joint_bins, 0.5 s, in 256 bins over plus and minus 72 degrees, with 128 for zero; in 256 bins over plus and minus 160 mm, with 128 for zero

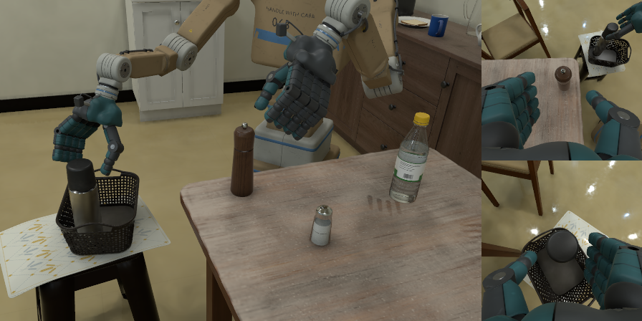R joints 48 21 58 19 -68 89, 801 -326 732, 55 0 -84, 5 -100 4, 102, tips 0 -66 180, 43 63 184, 14 63 184, -14 63 184, -43 63 184. L joints 55 26 88 46 -101 72, 716 182 964, 46 -37 -81, -67 -74 -4, 100, tips 0 64 181, 43 -62 184, 14 -62 184, -14 -62 184, -43 -62 184. Torso joints 390. Camera 1611 524 1369, -79 -37 -49, -45 89 4

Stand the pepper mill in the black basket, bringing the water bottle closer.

125 128 162 134 100 128 169 128 128 128 128 128 128 128 128 128 128 128 128 128 128 128 116 153 157 141 123 168 168 128 128 128 128 128 128 128 128 128 128 128 128 128 128 128 128
